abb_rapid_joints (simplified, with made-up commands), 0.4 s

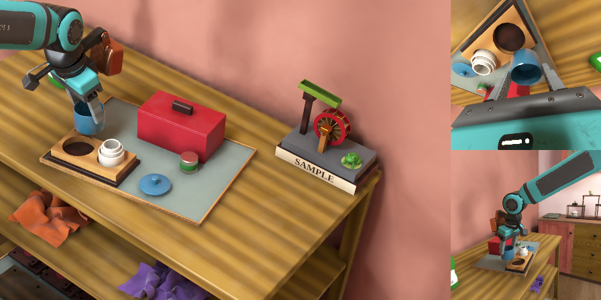R joints -6 6 111 -7 47 22, 737 53 100, 29 -6 -96, 21 98 0, 64. Camera -206 -829 1032, 68 39 -62, 56 -83 9
MoveAbsJ [-6.2,5.5,111.1,-7.2,47.0,22.2], v10, fine, tool0;
g_MoveTo 64.4;

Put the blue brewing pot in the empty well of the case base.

MoveAbsJ [-5.9,1.5,116.3,-8.7,46.2,27.1], v150, fine, tool0;
g_MoveTo 59.9;
